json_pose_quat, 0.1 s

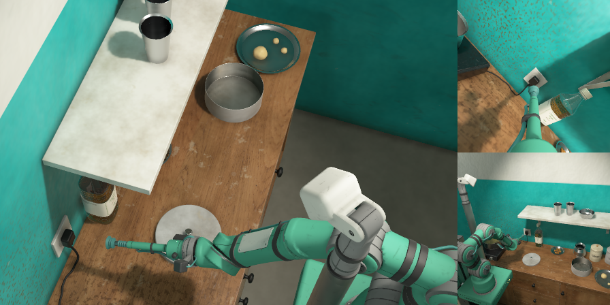R 77 670 163, -7 95 -31, 52 30 80, 40. Camera -495 279 1704, 51 10 -86, 28 -96 5
{"arm": {"position": [0.077, 0.670, 0.163], "rotation": [0.186, -0.202, -0.783, -0.558], "gripper": 0.040}}

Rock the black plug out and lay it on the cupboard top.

{"arm": {"position": [0.073, 0.689, 0.151], "rotation": [0.187, -0.177, -0.761, -0.595]}}
